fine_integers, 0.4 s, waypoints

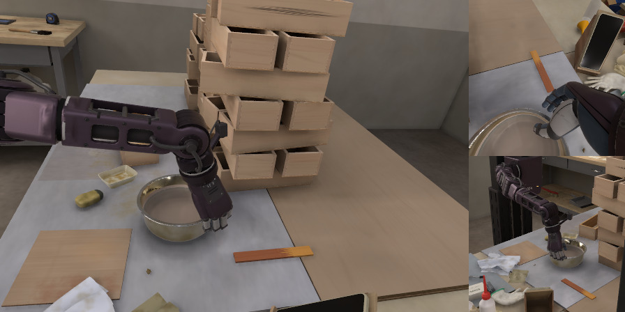R 663 -277 92, -5 57 -82, 55 -67 -50, 31, tips 13 18 105, 18 61 106, 3 61 105, -10 62 102, -23 63 91. Camera 563 -776 512, 23 84 -50, 97 -21 10
66345,-27676,9231,-24266,-7468,-1707,3082,1292,1763,10452,1783,6074,10551,312,6136,10545,-1023,6170,10234,-2342,6347,9149

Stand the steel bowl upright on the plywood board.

65953,-27178,4454,-24269,-7466,-1709,3078,1307,1756,10450,1785,6069,10553,310,6130,10548,-1025,6152,10230,-2261,6358,9147
